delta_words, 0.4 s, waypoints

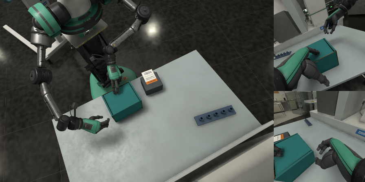R -276 945 297, 30 79 53, 87 0 -50, 22, tips 15 31 123, 24 72 125, 6 64 124, -10 40 66, -22 39 60. L -246 968 519, -19 94 -29, -46 18 87, 96, tips 16 12 123, 24 -106 124, 7 -108 125, -10 -40 66, -21 -39 60. Base. Camera 1099, -8 89 44, 100 9 0

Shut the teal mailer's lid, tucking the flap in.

R down 1 away 1 cw 1 open 3t499495501i500495500m500503500r500501500l500500499 L up 20 tipaway 0 close 14t499486501i500512501m500514500r500500500l500500500 B500500500
